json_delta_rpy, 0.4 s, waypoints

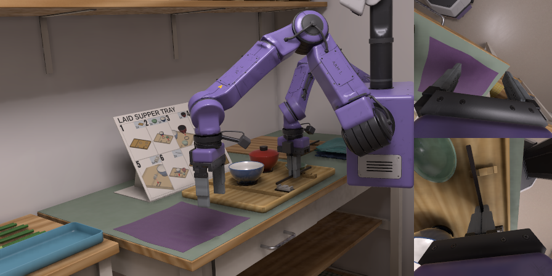R 324 -75 841, 0 0 -100, -95 30 0, 6. L 417 423 923, 0 0 -100, 0 100 0, 94. Base. Camera -33 1514 1304, 38 -91 -20, -93 -37 -7

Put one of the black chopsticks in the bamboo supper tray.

{"right": {"position": {"x": 0.0, "y": 0.0, "z": -12.0}, "rotation": {"roll": 0.0, "pitch": 0.0, "yaw": -0.2}, "grip": 0.00}, "left": {"position": {"x": -0.5, "y": 0.4, "z": 0.1}}}
